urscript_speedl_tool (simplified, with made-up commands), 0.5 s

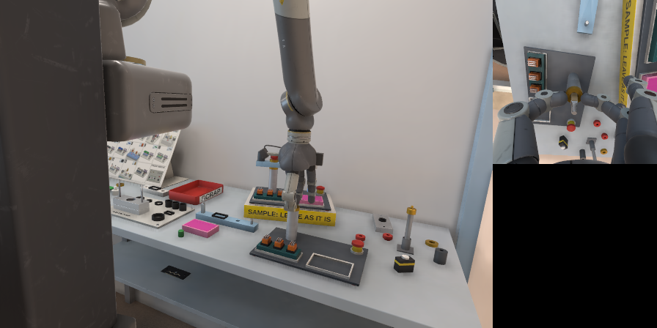R 140 282 784, 1 100 2, 38 -3 93, 21, tips 0 -25 159, 30 95 176, 0 20 161, -30 94 177. Base. Camera 385, 1 21 98, 100 -4 0

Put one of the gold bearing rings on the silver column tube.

speedl(in_tool([0.000, 0.001, -0.019, 0.00, 0.00, 0.00]), a=5)
rq_move(199)
set_thumb([0.000, -0.028, 0.006])
set_index([0.000, 0.011, -0.006])
set_middle([0.000, 0.038, 0.011])
set_ring([0.000, 0.013, -0.006])
set_base([0.000, 0.000, 0.000])
